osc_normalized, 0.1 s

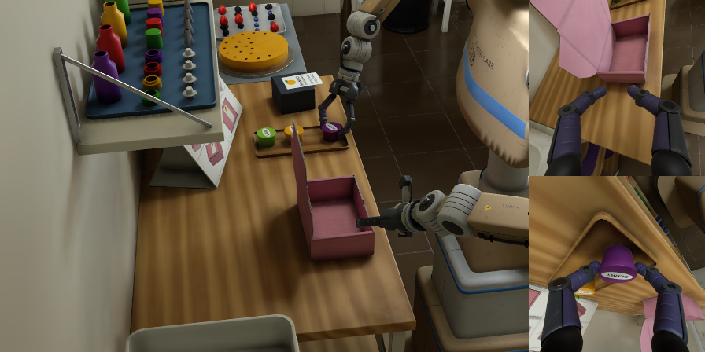R 369 -402 35, 34 30 -89, -66 75 0, 48, tips 0 -32 146, 0 33 147. L 375 205 173, 37 -68 -63, -93 -23 -30, 31, tips 0 24 146, 0 -24 146. Base. Camera 660 1454 1237, -4 -81 -59, -99 9 -6

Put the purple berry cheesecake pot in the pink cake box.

[-0.002, -0.002, 0.067, 0.000, 0.000, 0.000, 0.50, 0.000, 0.026, -0.005, 0.000, -0.038, -0.012, 0.000, 0.000, 0.000, 0.000, 0.000, 0.000, 0.51, 0.000, 0.000, 0.000, 0.000, 0.000, 0.000, 0.000, 0.000, 0.000]
